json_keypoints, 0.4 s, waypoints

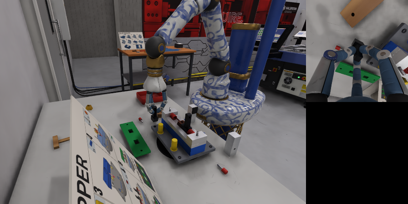R 494 -34 68, 0 1 -100, 29 96 1, 11, tips 0 -11 146, 13 7 147, -13 7 147. Base. Camera 899 411 394, -60 -67 -44, -75 66 2
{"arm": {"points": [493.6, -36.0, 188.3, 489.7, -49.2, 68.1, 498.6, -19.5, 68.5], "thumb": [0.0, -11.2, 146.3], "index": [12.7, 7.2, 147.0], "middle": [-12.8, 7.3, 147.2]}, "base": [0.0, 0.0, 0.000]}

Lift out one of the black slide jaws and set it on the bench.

{"arm": {"points": [493.1, -37.8, 174.9, 491.1, -43.7, 54.7, 496.8, -24.5, 55.3], "thumb": [0.0, -8.1, 144.5], "index": [2.8, 4.8, 142.9], "middle": [-2.8, 4.8, 143.0]}, "base": [0.1, 0.0, 0.000]}
